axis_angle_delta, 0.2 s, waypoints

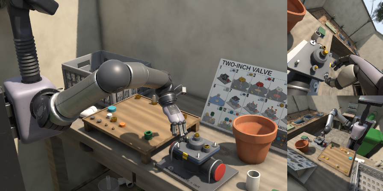R 429 -335 144, -1 -3 -100, -18 -98 3, 30, tips 13 18 104, 20 61 105, 5 61 106, -8 34 55. Base. Camera -179 -1133 768, 47 78 -42, 85 -53 -4

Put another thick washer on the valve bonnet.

position: 0.0 0.0 0.7; gripper: 3.0; thumb: 0.0 -0.1 0.0; index: 0.0 0.0 0.0; middle: 0.0 0.0 0.0; ring: 0.0 0.0 0.0
base: 0.0 0.0 0.0
